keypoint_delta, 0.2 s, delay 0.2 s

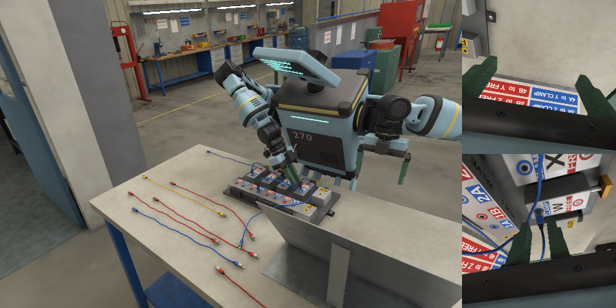R 194 585 890, 41 84 -35, 65 0 76, 23. L 415 478 717, -12 98 -15, 76 0 -65, 110. Base. Camera 686, -4 45 89, 100 10 0

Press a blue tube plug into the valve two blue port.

R472441524500500500500501500 L500500500 B500500500
